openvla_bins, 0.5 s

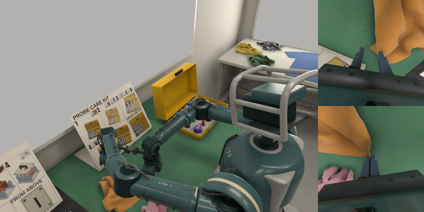R -33 329 1149, 0 82 58, 34 -54 77, 2. L -217 293 1184, -1 83 56, -34 52 -78, 36. Base. Camera 1753, 0 -83 -56

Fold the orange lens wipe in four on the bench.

128 128 128 128 128 128 0 127 136 149 126 92 105 84 128 128 128
